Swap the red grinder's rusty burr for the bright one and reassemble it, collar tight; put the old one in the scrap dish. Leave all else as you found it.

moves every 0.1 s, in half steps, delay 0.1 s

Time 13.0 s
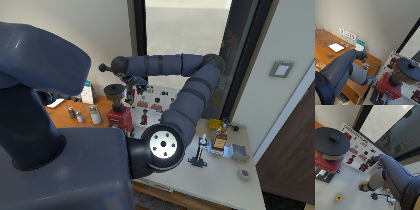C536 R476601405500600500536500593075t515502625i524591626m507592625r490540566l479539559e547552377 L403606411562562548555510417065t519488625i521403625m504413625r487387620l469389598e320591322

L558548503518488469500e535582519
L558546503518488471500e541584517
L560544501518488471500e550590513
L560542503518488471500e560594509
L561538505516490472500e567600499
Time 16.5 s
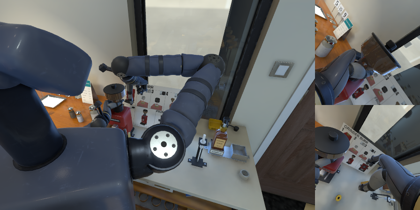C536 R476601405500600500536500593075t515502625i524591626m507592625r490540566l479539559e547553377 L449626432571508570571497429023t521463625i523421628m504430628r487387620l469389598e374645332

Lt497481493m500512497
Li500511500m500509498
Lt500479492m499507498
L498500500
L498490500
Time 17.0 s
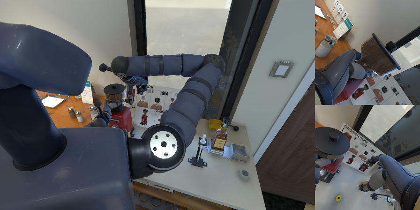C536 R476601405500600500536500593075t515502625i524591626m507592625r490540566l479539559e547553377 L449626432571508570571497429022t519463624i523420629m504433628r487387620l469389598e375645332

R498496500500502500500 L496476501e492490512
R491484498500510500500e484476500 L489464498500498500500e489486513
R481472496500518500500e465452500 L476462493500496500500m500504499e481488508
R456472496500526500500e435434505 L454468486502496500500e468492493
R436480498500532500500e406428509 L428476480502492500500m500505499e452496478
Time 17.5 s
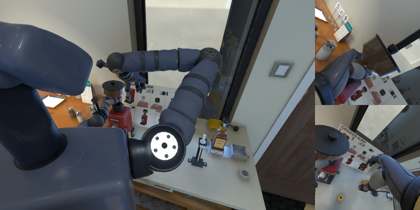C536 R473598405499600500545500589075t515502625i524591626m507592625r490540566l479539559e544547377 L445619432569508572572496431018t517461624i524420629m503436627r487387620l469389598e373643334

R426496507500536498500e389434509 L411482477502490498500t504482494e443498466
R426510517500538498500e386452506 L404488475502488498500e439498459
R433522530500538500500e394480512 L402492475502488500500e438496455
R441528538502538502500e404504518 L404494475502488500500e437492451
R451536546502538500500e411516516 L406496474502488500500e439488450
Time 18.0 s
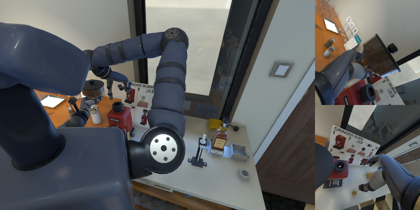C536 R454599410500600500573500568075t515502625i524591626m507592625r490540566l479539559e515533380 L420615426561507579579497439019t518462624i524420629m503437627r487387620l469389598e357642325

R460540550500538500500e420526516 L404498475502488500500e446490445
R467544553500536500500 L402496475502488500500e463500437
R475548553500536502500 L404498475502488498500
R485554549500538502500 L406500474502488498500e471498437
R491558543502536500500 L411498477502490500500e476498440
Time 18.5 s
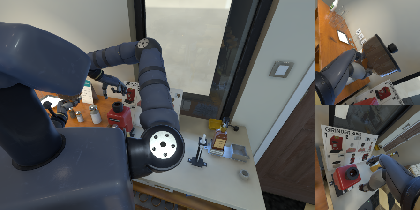C536 R444611424500600499593500538075t515502625i524591626m507592625r490540566l479539559e494542385 L392615419552505585585496448019t518462624i524420629m503437627r487387620l469389598e343640309

R496552526502526500500 L430498481500492500500e481496453
R498540511502518500500 L450498487500494500500e493500469
R501522504 L473498492500496500500e504508483
R502506500500502502500 Le510510491
R502500500 L502500500
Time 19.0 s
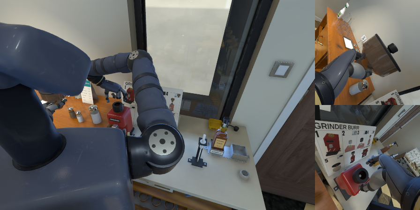C536 R443622430501600500598499520075t515502625i524591626m507592625r490540566l479539559e486553388 L377615416547504588588496453019t518462624i524420629m503437627r487387620l469389598e339640298

hold
hold
hold
R500514498t500503500i500497500m500497500
R502528498
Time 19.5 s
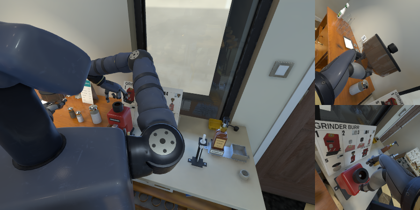C536 R443622430500600500598500520075t515502625i524591626m507592625r490540566l479539559e486552388 L378615416547504588588496453019t518462624i524420629m503437627r487387620l469389598e341641297

R502536500m500497500
R502534500t500507500i500497500m500496500
R500530500t500501500i500499500m500499500
R500524500t500506500i500497500m500496500l500500499
R500514498t500497500i500501500m500501500l501500500
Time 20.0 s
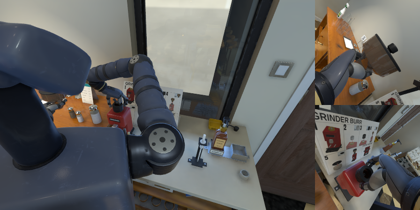C536 R444631430500600500598500520065t515508625i524587626m506587625r490540566l479539559e486557390 L378615416547504588588496453019t518462624i524420629m503437627r487387620l469389598e341641297

R502506498l500500501
Rr500500501l500500501
hold
hold
Rt500502500i500497500m500496500
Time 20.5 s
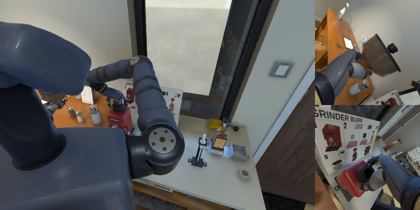C536 R444633429500600500598500520068t515505625i524588626m506588625r490540566l478539560e486558390 L378615416547504588588496453019t518462624i524420629m503437627r487387620l469389598e341641297

Rt500510500i500489500m500488500
Rm500488500
Rt500509500i500489500m500489500
Rt500503499i500498499m500497499r500500499
Rt501519497i499492498m500491497r500500498l501500498
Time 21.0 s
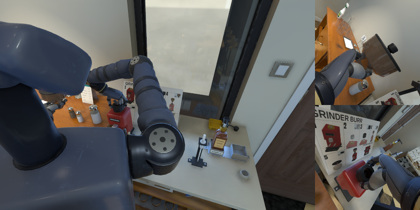C536 R444633429500600500598500519054t515510625i524580626m506580626r490540566l478539560e486558390 L378615416547504588588496453019t518462624i524420629m503437627r487387620l469389598e341641297

Rt502533493i498485497m499485495r500500497l501500497
Rt503537491i498482497m499482495r500500497
R498498500500498500500t503538490i498479496m499479494r500500497l501500497
R500498500500490500500r500500497
R500498500500474500500r500500497l501500498
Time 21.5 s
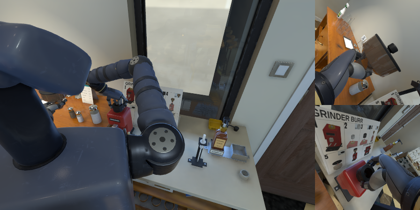C536 R444633429500600500598500521052t515513624i524580625m505580625r490540562l479539556e486558390 L378615416547504588588496453019t518462624i524420629m503437627r487387620l469389598e341641297

R500498500500444500500r500500497l500500498
R500498500500416500500e561480505
R500498500500402500500r500501497l500500498e582498510
R500498500500400500500
R500498500500402502500
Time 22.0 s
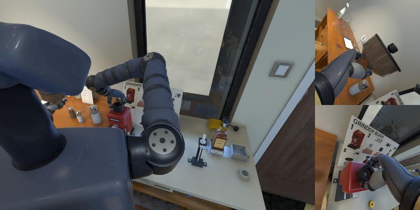C536 R444633429501600500562500578052t515513624i524580625m505579625r491540558l479539553e498556391 L378615416547504588588496453019t518462624i524420629m503437627r487387620l469389598e341641297

R500498500500402502500m501480494r499501499l500501499
R500498500500402500500e590498490
R500498500500402500500
R500498500500404500500t502538490i498480497r500501499l500501499e576506484
R502498500498408500500
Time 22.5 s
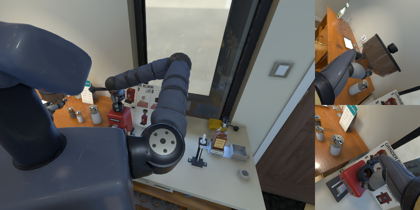C536 R444633429501600500474500597052t515512624i524579625m506579625r490541557l479540552e522555389 L378615416547504588588496453019t518462624i524420629m503437627r487387620l469389598e341641297

R502498500498420500500
R502498500498432502500r500502499l500501499e529506491
R500498500498440502500
R500498500500442500500e523538501
R500498500500440500500e522572507
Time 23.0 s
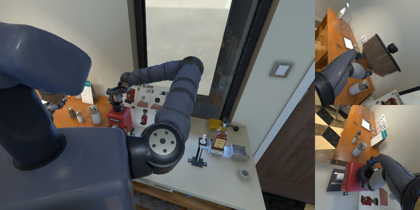C536 R444633429500600500418500557052t515512624i524579625m506579625r490543556l478542551e533558386 L378615416547504588588496453019t518462624i524420629m503437627r487387620l469389598e341641297

R500498500498438500500e512586509
R500498502498432500500e496594511
R500498502498422498500
R502498502500412498500
R500498502500406500500
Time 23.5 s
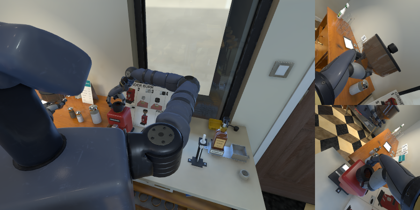C536 R444633429501600500400501495052t516513625i525579626m506579625r490543556l478542551e534579389 L378615416547504588588496453019t518462624i524420629m503437627r487387620l469389598e341641297

R500498502498402500500
R500498502498400498500
R500498500500408498500e392492514
R500498500500444498500
hold
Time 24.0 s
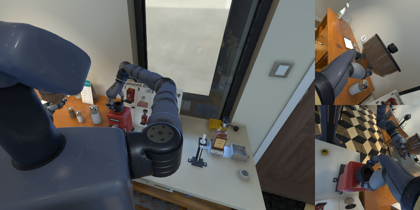C536 R444632429499600500439500421052t517513624i525580626m507579625r490543556l478542551e511583394 L378615416547504588588496453019t518462624i524420629m503437627r487387620l469389598e341641297

hold
hold
Rt500527495i498485498m500485497
Rt500508499i499496499m500496499
Rt500499500i500501500m500501500
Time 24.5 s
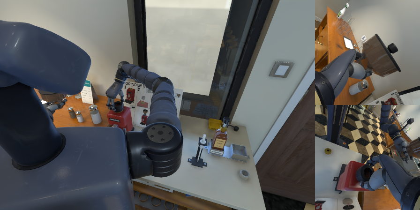C536 R444632429500600500441500419052t516513624i525580626m507580626r490543556l478542551e508583394 L378615416547504588588496453019t518462624i524420629m503437627r487387620l469389598e341641297

Rt500498500i500502500m500502500
R500498500500502498500t500497500i500503500m500503500
R500500500500510498500t500495500i500503500m500503500
R502500500500544498500t499493500i499507500m500507500r500499502l500499501e552494496
R502500498500582500500t499496500i499504500m500504500r500498506l501498505
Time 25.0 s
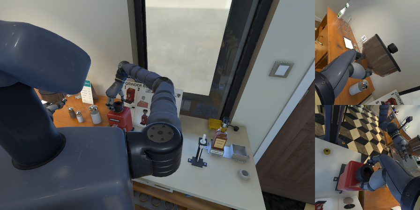C536 R443632430500600500435500424061t517508625i525585626m507584626r490543556l478542551e508583394 L378615416547504588588496453019t518462624i524420629m503437627r487387620l469389598e341641297

R503498497500600500500t499499500i499501500r500498504l500498504
R502498498500602502500m500499500r500498507l501498506e596482478
R500498498500594502500t499501500
R497498497500586502500r500499505l501500504e557456479
R497500497500580502500t500501500l500500502
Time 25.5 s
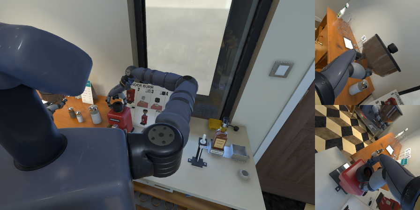C536 R444632430501600500400501502066t515506625i524587626m507587626r490540564l479539558e532579389 L378615416547504588588496453019t518462624i524420629m503437627r487387620l469389598e340641298

R500500498500572502500t500501500
R502498498500568502500
R500498498500568500500e493444495
R500500498500568500500
R498500500500566500500
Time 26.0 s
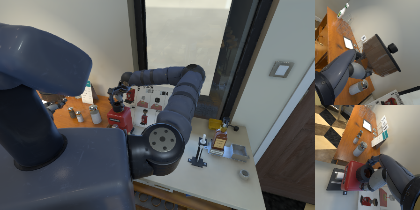C536 R444632429500600500423500564065t515507625i524587626m507587626r490540566l478539559e536565387 L378615416547504588588496453019t518462624i524420629m503437627r487387620l469389598e340641298

R500500500500572500500e465486510
R500498500500588500500
R500500502500600500500e430488518
R498500500500602500500
R498498500500602498500e407494515
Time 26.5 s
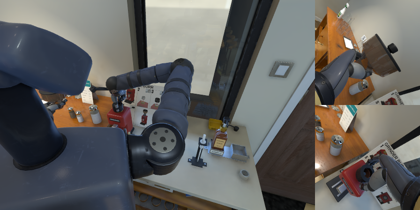C536 R444633429500600500493500600065t515507625i524587626m507587626r490540566l478539559e525561390 L378615416547504588588496453019t518462624i524420629m503437627r487387620l469389598e341641297

R498500498500604498500
R500500498500604498500
R502500498500602498500e411516504
R500500498498602498500
R500502498498602500500
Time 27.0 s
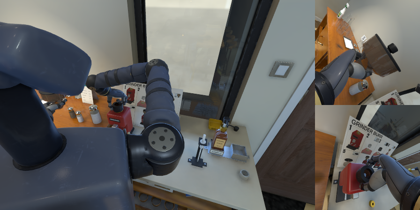C536 R444632430500600501578499563065t515507625i524587626m507587626r490540566l478539559e501563393 L378615416547504588588496453019t518462624i524420629m503437627r487387620l469389598e341641298

R500502498500582500500e443518495
R500500498500542498500
hold
hold
hold
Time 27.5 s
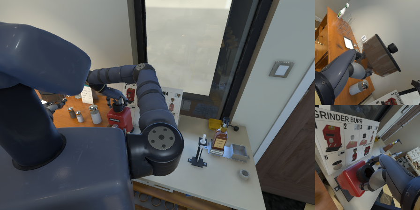C536 R444632429501600500598499519065t515507625i524587626m507587626r490540566l478539559e489567392 L378615416547504588588496453019t518462624i524420629m503437627r487387620l469389598e341641297

R502500500t500507500i500493500m500492500
Rt500501500i500501500m500499500
R502500500500498500500t500510500i500496500m500495499r500501499l501500499
R502500498500490500500t501523497i499490499m499489497r500500497l501501498
R502498500500456500500t503537491i499481497m499482495l501501497
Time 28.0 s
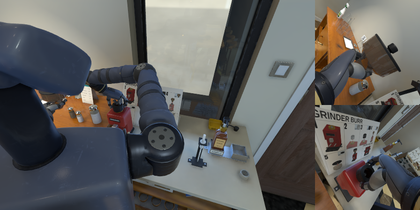C536 R444632429501600500598499521057t515511625i524584626m507583625r490540565l479539559e489567392 L378615416547504588588496453019t518462624i524420629m503437627r487387620l469389598e341641297

R502498502500418500500t502536490i499483497m499482495r500500497e554470502
R502498500500402502500t502538489i499481497m500480495r500500497l500500498
R502498502500398502500r500500497l500500498e580470498
R502498502500398500500r500500497l500500498
R502498502500398500500t502536491i498483498m500482496r500500497l500501498
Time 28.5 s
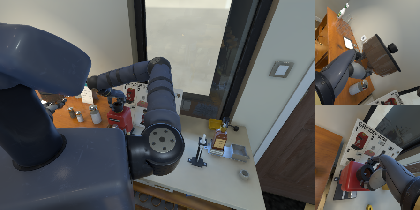C536 R444632429500600500553500585052t516514624i524580625m506580625r490540561l479540555e504560392 L378615416547504588588496453019t518462624i524420629m503437627r487387620l469389598e340641297

R502498502500398500500t501532492i498485498m500484496l500501498e591492487
R502498502500398502500t501529493i498487498m500486497r500501498l500501498
R502498500500400502500t500526494i499488498m501487497r500501498l500501498
R502498500500402502500t500523496i499490499m501488498e570508482
R500498500500414500500r499501499e545492483
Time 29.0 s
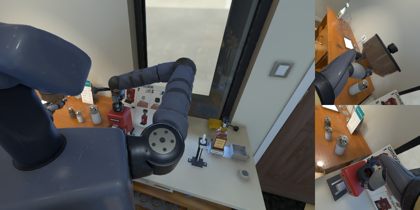C536 R444632429501600500461500592052t516514624i524581625m506581625r491541557l478541552e527560389 L378615416547504588588496453019t518462624i524420629m503437627r487387620l469389598e340641297

R500498500498426500500t500525495i498488498m500487497
R500498500498432502500t500527495i498487499m500486497r499501499
R500498502500436502500t500530493i498485498m500484496r500502499
R500498502500436502500t501533492i498485498m500483496e512552506
R500498502500436500500i498484498e506574509
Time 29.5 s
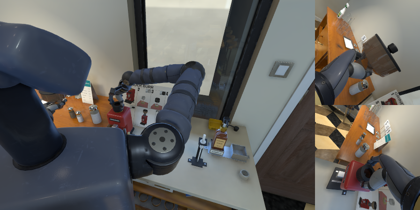C536 R444632429500600500412500547052t515513624i524580625m506581625r490542556l478542551e535563386 L378615416547504588588496453019t518462624i524420629m503437627r487387620l469389598e341641297

R500498502500430500500e492590512
R500498502500420500500e471584515
R500498502498410500500
R500498502498404500500t501531493i499485498m500484497
R500498500500400500500
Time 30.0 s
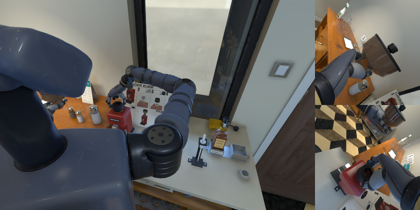C536 R444632429500600500403500475052t515514624i524581626m506581625r490543556l478542551e531582390 L378615416547504588588496453019t518462624i524420629m503437627r487387620l469389598e340642298

R500498500500398498500e389496519
R500498500500412498500t501529494i498486498m500485496
R500498498500452498500t501528494e440486506
R500498498i498487498
Rt500528494
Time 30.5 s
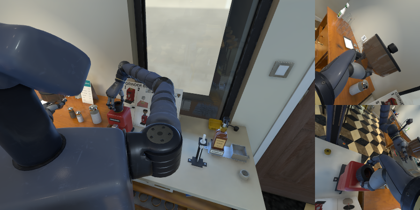C536 R444632429499600500441499419052t516514624i524580626m506581625r490543556l478542551e508583394 L378615416547504588588496453019t518462624i524420629m503437627r487387620l469389598e340641298

hold
hold
hold
hold
hold
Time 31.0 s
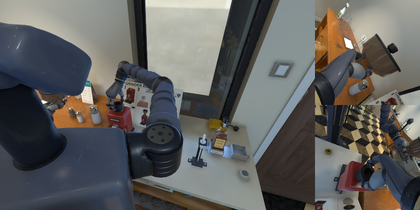C536 R444632429500600499441500419052t515513624i524580625m506581625r490543556l478542551e508582394 L378615416547504588588496453019t518462624i524420629m503437627r487387620l469389598e341641298

Rt500517497i499492499m500491498
Rt500503500i500499500m500498500
Rt500499500i500501500m500501500
R500496500500510500500t500498500i500503500m500503500
R500498500502546500500t500497500i500504500m500504500
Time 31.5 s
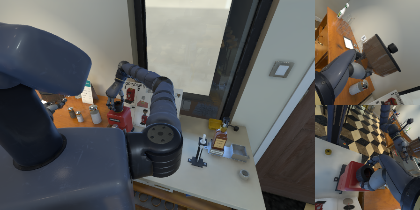C536 R444632429500600499440500420056t515511624i524582626m506582625r490543556l478542551e508582394 L378615416547504588588496453019t518462624i524420629m503437627r487387620l469389598e341641298

R502500500502582500500t500494500i500506500m500506500r500499501l500499501
R504500499500598500500t500494500i500504500m500504500r500500503l500498504e608492479
R503498497500600502500t500497500i500502500m500502500r500499504l500499503
R500498498500594502500r500497504l501498504
R498500498500586502500t500501500r500498506l501499504e557454479
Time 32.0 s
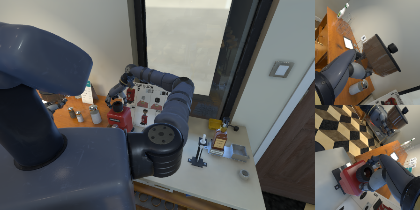C536 R444632429501600500401501485067t515505624i524587626m506587625r490542559l478540554e529581391 L378615416547504588588496453019t518462624i524420629m503437627r487387620l469389598e340641297

R500500498500580502500t500501500l501499504
R502498498500574502500t500501500r500500504
R500500498500570500500t500501500
R500500500500568500500r500500502l500500501e498476498
R498500500500570500500r500500501e491496504
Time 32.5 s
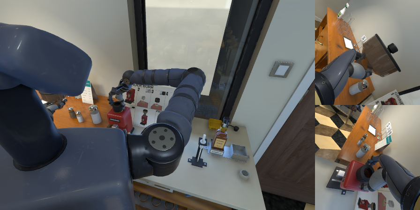C536 R444632429501600500416501554066t515506624i524587626m506587625r490540565l479539559e537569387 L378615416547504588588496453019t518462624i524420629m503437627r487387620l469389598e340641298

R500500500500574500500
R500500500500582500500
R500500500500594500500e440488518
R498498500500602500500
R498498500500604498500
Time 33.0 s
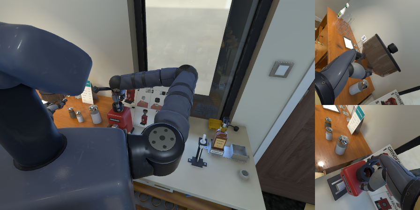C536 R444632429500600499479500598066t515506624i524587626m506587625r490540566l479539559e530567389 L378615416547504588588496453019t518462624i524420629m503437627r487387620l469389598e341641297

R498500498500602498500e408502519
R500502498500602498500
R502500500500604498500e403508508
R502502498497604497500e405492499
R500498498498602498500e408488494
